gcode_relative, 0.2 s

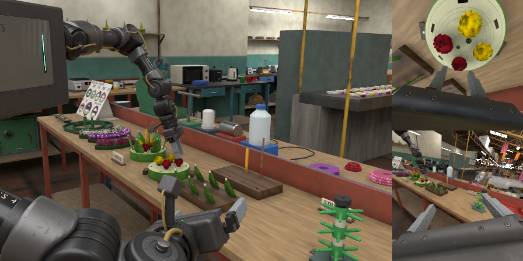R 642 -181 1123, 11 99 -7, 93 -8 35, 110. L 315 647 957, 29 3 -96, -9 100 1, 49. Camera 771 -731 1397, -26 94 -23, 96 27 1

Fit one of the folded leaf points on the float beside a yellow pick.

T2 G91 G1 X18.0 Y-27.3 Z17.3 A5.2 B1.5 C-6.8 S21.7
